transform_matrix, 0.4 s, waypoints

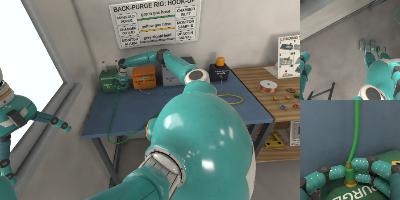R 680 -376 42, 35 4 -93, 84 43 34, 9, tips 0 -14 129, 12 9 130, -12 13 130. L 280 338 426, 0 0 -100, 0 -100 0, 126, tips 0 75 145, 12 -74 147, -12 -74 147. Base. Camera -83 395 723, 43 -66 -62, -88 -47 -10
right matrix: -0.413 0.839 0.354 0.680 0.903 0.427 0.042 -0.376 -0.115 0.337 -0.934 0.042; gripper: 0.009; thumb: 0.000 -0.014 0.129; index: 0.012 0.009 0.130; middle: -0.012 0.013 0.130
left matrix: 1.000 0.000 0.001 0.280 0.000 -1.000 -0.001 0.338 0.001 0.001 -1.000 0.426; gripper: 0.126; thumb: 0.000 0.075 0.145; index: 0.012 -0.074 0.147; middle: -0.012 -0.074 0.147
base: 0.000 0.000 0.000

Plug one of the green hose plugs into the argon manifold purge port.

right matrix: -0.413 0.840 0.353 0.676 0.904 0.426 0.043 -0.372 -0.114 0.336 -0.935 0.046; gripper: 0.032; thumb: 0.000 -0.024 0.130; index: 0.012 0.024 0.131; middle: -0.012 0.023 0.131
